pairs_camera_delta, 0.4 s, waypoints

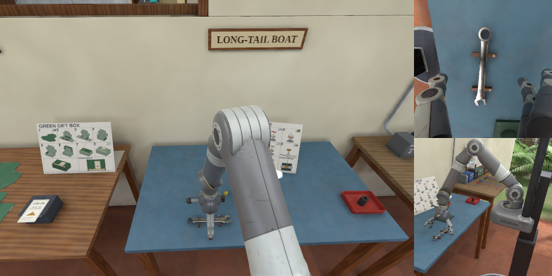R 12 370 938, 0 77 63, -5 -63 77, 152, tips 0 -91 176, 30 121 160, 0 90 178, -30 120 161. Base. Camera 928, 0 -78 -63

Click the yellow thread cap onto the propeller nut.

position x=+9 y=-11 z=+9 rotation rx=+0.0 ry=+1.3 rz=+1.0 grip=-19 thumb thumb_x=+0 thumb_y=+12 thumb_z=+0 index index_x=+0 index_y=+4 index_z=-3 middle middle_x=+0 middle_y=-15 middle_z=+0 ring ring_x=+0 ring_y=+5 ring_z=-4 | base forward=+0 left=+0 turn_left=+0.0
